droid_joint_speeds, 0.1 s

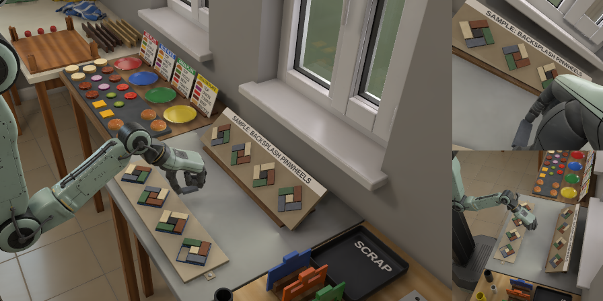R joints -5 -11 127 -12 -75 18, 503 13 58, 9 1 -100, 97 -24 8, 27, tips 19 24 148, 19 86 150, 8 53 80, -14 50 72. Torso joints 704. Base. Camera 51 -879 930, 44 67 -60, 84 -53 1

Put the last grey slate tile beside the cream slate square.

[0.76, -0.18, 0.13, 0.96, 0.13, -1.32, 0.90, 0.000, 0.000, 0.000, 0.000, 0.000, 0.000, 0.000, 0.000, 0.000, 0.000, 0.000, 0.000, 0.000, 0.000, 0.000, 0.00]
